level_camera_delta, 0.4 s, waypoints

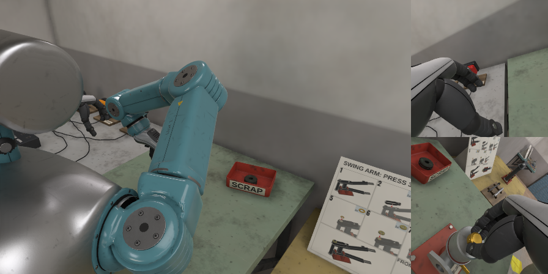R -114 484 698, 1 100 1, 90 -1 -43, 16, tips 14 31 124, 21 62 125, 4 62 125. L -347 418 870, 30 95 14, -17 19 -97, 70, tips 16 -4 124, 22 -89 125, 4 -89 125. Base. Camera 1460, 0 47 88, 100 -1 0

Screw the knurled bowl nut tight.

R499500501499448500505t500497500i501503500m500503500 L500500500500502500500t500501500i500500500m500500500 B500501500
